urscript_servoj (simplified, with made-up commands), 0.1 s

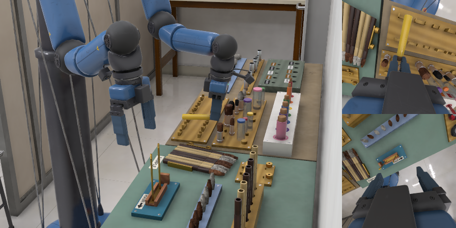R joints 23 19 99 3 -112 -22, 520 -390 199, 12 0 -99, 0 -100 0, 94. L joints -20 16 79 4 -100 -139, 487 49 72, -11 -4 -99, -35 94 0, 12. Torso joints 832. Base. Camera 1201 -1242 704, -52 76 -39, 83 56 -2
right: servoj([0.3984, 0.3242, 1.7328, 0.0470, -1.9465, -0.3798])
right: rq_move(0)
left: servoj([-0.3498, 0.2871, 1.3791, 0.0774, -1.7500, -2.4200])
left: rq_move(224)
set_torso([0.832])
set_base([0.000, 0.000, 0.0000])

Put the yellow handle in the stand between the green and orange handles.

left: servoj([-0.3193, 0.2508, 1.5718, 0.0009, -1.8220, -2.3823])
left: rq_move(255)
set_base([0.000, 0.000, -0.0001])
